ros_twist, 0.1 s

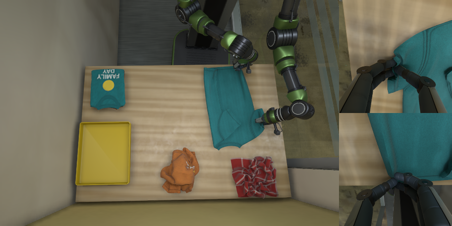R 362 132 39, 0 2 -100, 16 -99 -2, 0, tips 0 -5 142, 12 6 144, -12 6 144. L 643 255 15, 0 2 -100, 15 -99 -2, 0, tips 0 6 141, 12 -8 144, -12 -8 144. Base. Camera 879 -219 1093, -22 0 -97, -7 100 1

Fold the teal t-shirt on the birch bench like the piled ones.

right_twist: {linear: {x: 0.000, y: 0.000, z: 0.000}, angular: {x: 0.00, y: 0.00, z: 0.00}}
right_gripper: {position: 0.000}
right_thumb: {thumb_x: 0.000, thumb_y: 0.000, thumb_z: 0.000}
right_index: {index_x: 0.000, index_y: 0.000, index_z: 0.000}
right_middle: {middle_x: 0.000, middle_y: 0.000, middle_z: 0.000}
left_twist: {linear: {x: 0.002, y: -0.013, z: 0.010}, angular: {x: 0.00, y: 0.00, z: 0.00}}
left_gripper: {position: 0.000}
left_thumb: {thumb_x: 0.000, thumb_y: 0.000, thumb_z: 0.000}
left_index: {index_x: 0.000, index_y: 0.000, index_z: 0.000}
left_middle: {middle_x: 0.000, middle_y: 0.000, middle_z: 0.000}
cmd_vel: {linear: {x: 0.000, y: 0.000}, angular: {z: 0.00}}
